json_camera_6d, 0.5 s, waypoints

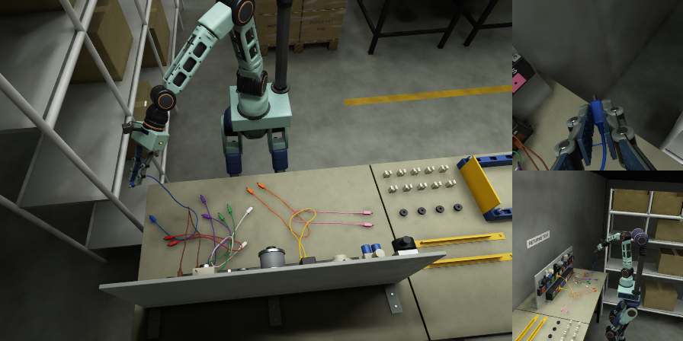R -395 24 996, -40 87 28, -80 -49 34, 13. Base. Camera 1164, -3 -53 -85
{"arm": {"position": [-0.395, 0.024, 0.996], "rotation": [-0.434, 0.089, -0.897, -0.805, -0.486, 0.341], "gripper": 0.013}, "base": [0.000, 0.000, 0.000]}

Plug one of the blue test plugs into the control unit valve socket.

{"arm": {"position": [-0.390, -0.030, 0.902], "rotation": [-0.130, 0.135, -0.982, -0.986, -0.124, 0.114], "gripper": 0.000}, "base": [0.000, 0.000, 0.000]}
